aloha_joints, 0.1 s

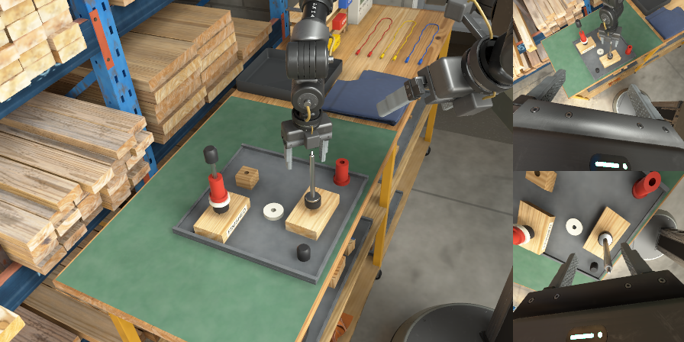R joints 97 26 -116 105 -70 -3 69, 502 -220 206, 3 -8 -100, -99 -16 -2, 76. L joints 134 45 -88 144 -53 11 -51, 383 104 560, 36 -58 -73, -93 -28 -24, 110. Torso joints 890. Camera 648 690 982, -2 -75 -66, -99 10 -9
[2.347, 0.788, -1.540, 2.506, -0.919, 0.189, -0.897, 1.00, 1.692, 0.446, -2.028, 1.837, -1.228, -0.047, 1.204, 0.69, 0.890]

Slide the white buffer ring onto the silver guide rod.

[2.347, 0.789, -1.540, 2.506, -0.919, 0.190, -0.898, 1.00, 1.694, 0.429, -2.055, 1.811, -1.216, -0.088, 1.028, 0.69, 0.890]
